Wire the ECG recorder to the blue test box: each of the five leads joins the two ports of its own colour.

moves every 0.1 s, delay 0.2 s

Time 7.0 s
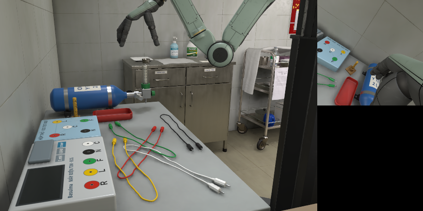C517 R485520533500600500401500486115t519487648i527625649m505626650r484626645e565531532

hold
Rm500498500
Ri497500500m500477498r500488501
Ri495500500m501448482r500451492
Ri493500499m502435455r502430465
Rm502453449r503439438
Rm502479463r504471444
Rm501495485
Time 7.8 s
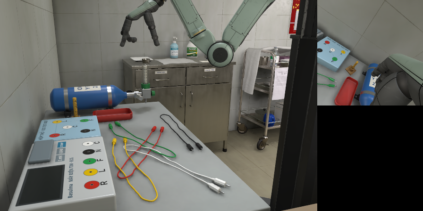C517 R485520533500600500401500486083t519487647i521622650m507557609r485554612e565531532

Rm501498492
Ri500501500m500500495
Rt500503501i500497500m500500496
Rt500507501i500494500
Rt500510501i500491500
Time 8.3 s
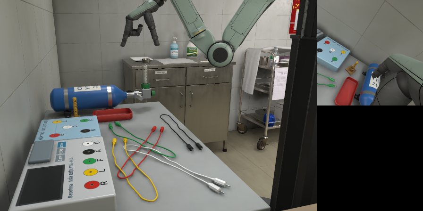C517 R485520533500600500401500486080t520487648i520620650m508553590r487548580e565531532

Rt500511500i500490500
Rt500510500i500490500
Rt500510500i500489498
Rt500510500i500489492
Rt500510496i501490487
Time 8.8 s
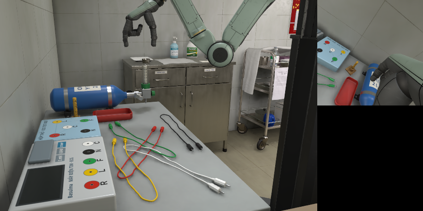C517 R485520533500600500401500486056t520503649i520604650m508552590r487548580e565531532

Rt500511488i501491483
Rt501510484i502491488
Rt502508484i502491494
Rt502508490i502490498
Rt501509496i501493500
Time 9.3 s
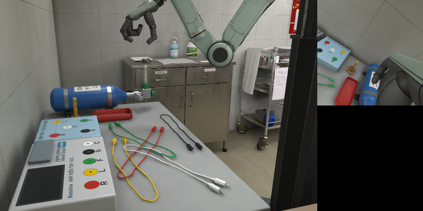C517 R485520533500600500401500485030t521520633i522587631m508552590r487548580e565531532

Rt500510499i500495500
Ri500496500
Rt500505500
Rt500501500
Rt500501500i500499500
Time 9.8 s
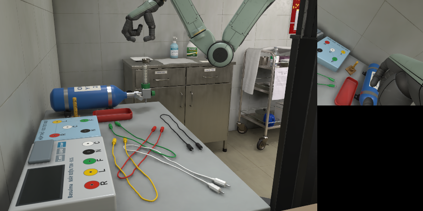C517 R485520533500600500401500486013t522532629i523578630m508552590r487548580e565531532

Rt500503499
Rt500501499i500498500r500500499
Rt501505498i501494498m500500497r500500497
Rt500501500i500499500m500501500r500500499
Rt500504499i500497499m500500499r500500499
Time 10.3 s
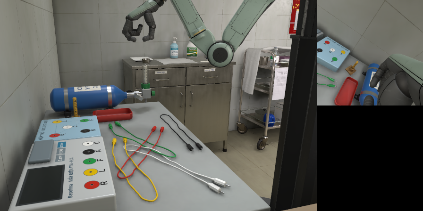C517 R485520533500600500401500486009t522535628i524575630m508552589r487548579e565531532

Rt500499501i500503501m500500502r500500501
Ri500502501
hold
hold
R496500495
R490500486
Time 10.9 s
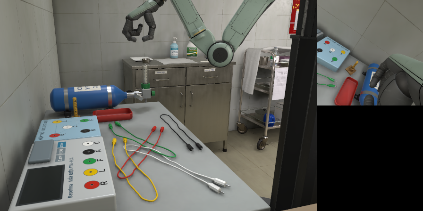C517 R485520533500600500401500485009t522536628i524576631m508552590r487548579e565531532

R482500476500501500500
R476500467500502501500
R473502462500503501500
R472505461499504502500
R475515466499504502500
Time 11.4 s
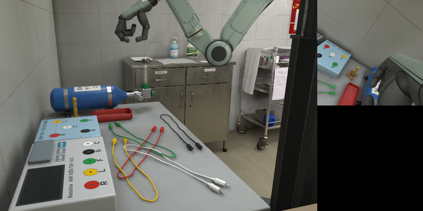C517 R476521521500600500401500488009t522536629i524576631m508552590r487548579e559529525

R481530474499504502500
R487540481499505503500
R492546487499505503500
R495548492499505503500
R496549494499506503500
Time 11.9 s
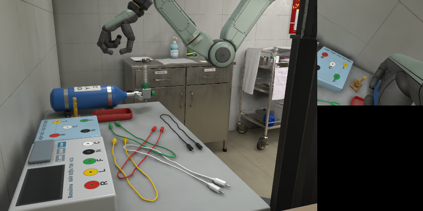C517 R464535505497600499400497496009t522536629i524576631m508552590r487548579e565532518

R496549495499506502500
R497549495500505502500
R498550496500504502500
R499550497499504502500
R499549498499505503500
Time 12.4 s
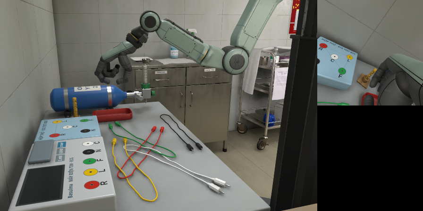C517 R462562502494600498400494505009t522536629i524576631m508552590r487548579e576537517

R499550498499504502500
R499544499500503502500
R500535500
R501522500
hold
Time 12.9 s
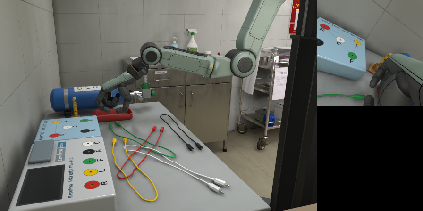C517 R461587500491600498401492512009t522536629i524576631m508552590r487548579e581539517

hold
hold
hold
R492506501500502500500
R486511502500503500500
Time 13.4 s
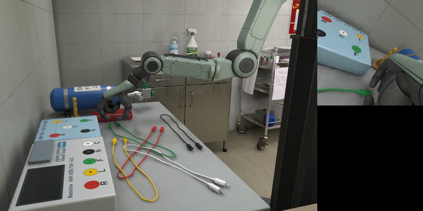C517 R461591500491600498401491512009t522536629i524576631m508552590r487548579e581539517

R490514502500502500500
R497515501
R501511500
R501507500
R500504500
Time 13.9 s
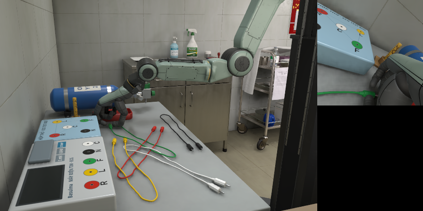C517 R457597501491600498402491515009t522536629i524576631m508552590r487548579e577537516

R500502500
hold
hold
Rt500503500i500496500
Rt500505500i500495500
Ri500495500
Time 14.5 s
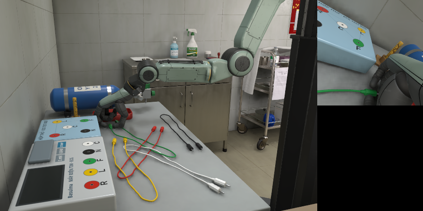C517 R457598501491600498402491515009t522536628i524576631m508552590r487548579e577537516

Ri501495500
Rt500497500i500497500
Rt500500499i500497498m500500499
Rt501503498i501495497m500500496r500501497
Rt501506498i501494497r500500496
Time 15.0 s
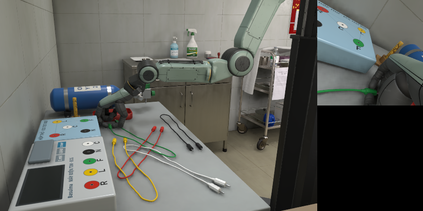C517 R457598501491600498402491515004t522538629i524570631m508552590r487548579e577537516

R500497500m500500496
R500491500i501495498m500500496r500500497
R500490500t500503499i501497499m500500496r500500497
R500494500t500502500i500498500m500500496r500500497
Rm500500496r500501497
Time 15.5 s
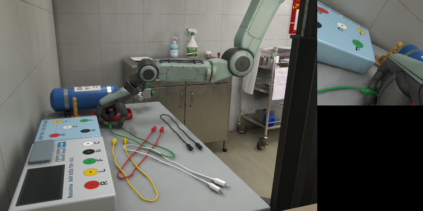C517 R457596501491600498402491515001t523540628i525568630m508553584r487548575e578538516

Ri500498499m500500498
Rt500503499i501497499
R506498502500499500500
R517496505500495500500
R525496507500493500500
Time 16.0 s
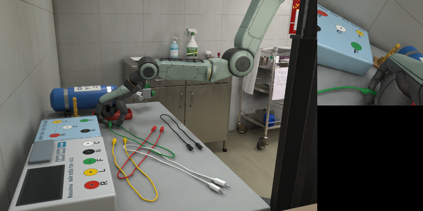C517 R457595501491600498402491515001t523540629i525568631m508553580r487550571e579538516

R528498508500493500500t500503499i500497498m500500501
R527499507499492500500t500504499i500496498r500501500
R526500507499492499500m500501499r499501499
R520505506500494499500t500505498i501495498m500501497r499501498
R510513503t500505498i501494497r500501497
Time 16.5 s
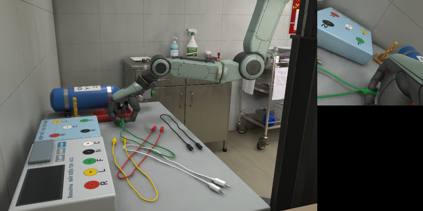C517 R471594505491599496400491502001t523540629i524568631m508553580r487550571e593542520

R502514501i501495497m500501497
R499507500t500503499i501497498m500500499
Rm500500501r500500501
Rm500499503r500499503
hold
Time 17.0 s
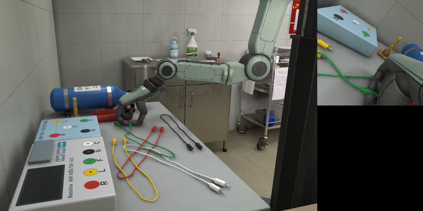C517 R475598506491600496400491498001t522541629i525568631m508554577r487551568e596543521

Rm500499502
hold
Rt500501499i500498499
Rt501500500i500500501m500501499
Rt500499500i500501500
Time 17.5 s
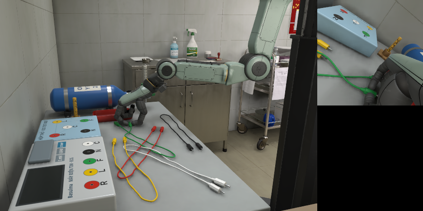C517 R475598506492600496400491498000t522541629i525568631m508553580r487550571e596543520

hold
Rt500499500i500501499
Rt500498500i500502500
Rt500494501i499506500m500499501
Rt500494500i499509500m500499505r500499504
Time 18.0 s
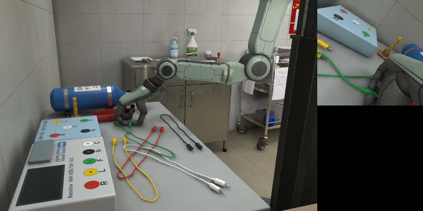C517 R475598506492600496400491498003t523539629i525569631m508554579r487550571e596543520

Rt500497500i499506500m500500507r500499506
Rt500501500m500500507r500499506
R500496500m500500505r500499505
R500490500m500500504
R502485500m500500502
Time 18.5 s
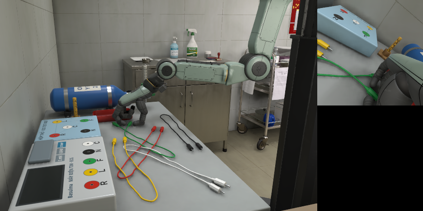C517 R475598506492600496400492498011t522535629i524577631m508553586r487549577e596543520

R506482500r500500501
R506486500
R503494500
hold
hold
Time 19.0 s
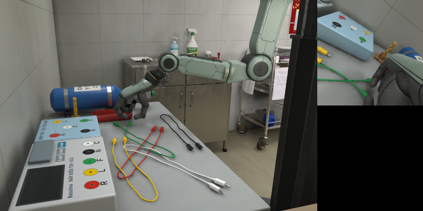C517 R477590506491600496400491498010t523536629i524577631m508553589r487548580e597543521

R504491501
R508482501502498500500
R508484500506492499500
R505490499509488498500
R504494499511486498500
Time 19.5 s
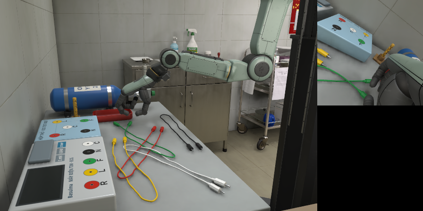C517 R479586506492600499400491495010t523536629i524577631m508553589r487548580e599543521

R504496499511485498500
R505497499511485498500
R506498499511486498500
R506499499511486498500
R505499499511485498500
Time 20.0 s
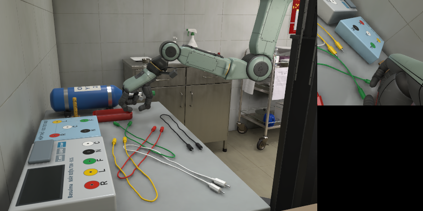C517 R482583507493598517406499467010t523536629i524577631m508553589r487548580e597543520

R505499499511485499500
R505500499511486499500
R506500500511486498500
R506500499511486498500
R506501499511486498500
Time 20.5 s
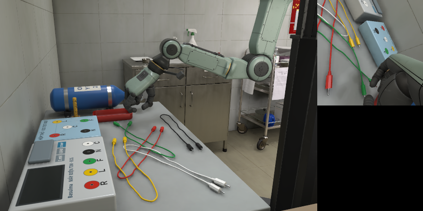C517 R485582507488593536419511443010t523536629i524577631m508553589r487548580e596543519

R506501500511486498500
R506501500511486498500
R506501499511485498500
R506501500511486498500
R507501500511486498500
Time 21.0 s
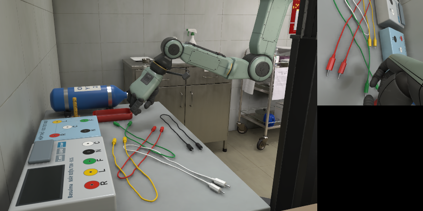C517 R488582507479584550438528427010t523536629i524577631m508553589r487548580e597543519

R507501500511486498500
R508501500511486499500
R509501501511486499500
R509501501511486498500
R511501501509489498500
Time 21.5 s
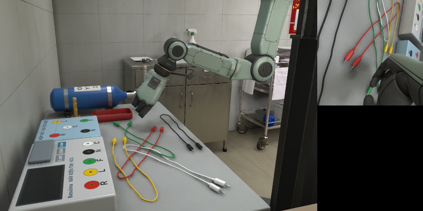C517 R491582508466572560460546421010t523536629i524577631m508553589r487548580e600543519

R512501502505493499500
R508500501502497500500
hold
hold
hold
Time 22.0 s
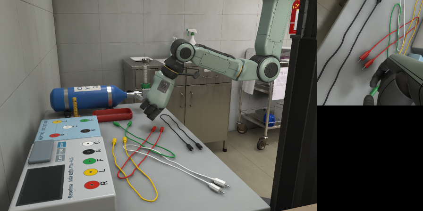C517 R496582508458566562473556422010t523536629i524577631m508553589r487548580e604544519

R500499500
R500494501e499493500
R500487500e499486500
R500481500e499481500
R500476500e498480500
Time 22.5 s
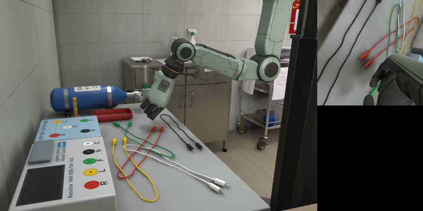C517 R496580508458566562473556422010t523536629i524577631m508553589r487548580e604541519

R500476500e498480499
R500479500e499481500
R500481500e499481500
R500481500e499480500
R500481500e499480500
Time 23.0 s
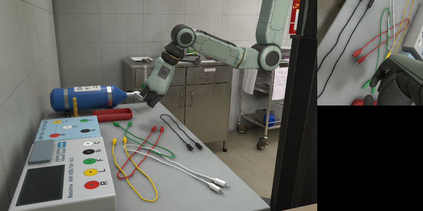C517 R496568508458566562473556422010t523536629i524577631m508553589r487548580e604530519

R500481500e499480500
R500480500e499480500
R500480500e500480500
R500481500e500480500
R500481500e500480500
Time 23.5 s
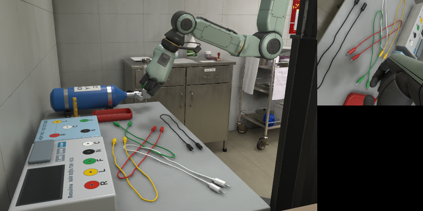C517 R496557508458566562473556422010t523536629i524577631m508553589r487548580e604519519

R500484500e500480500
R500490500e501484500
hold
hold
hold
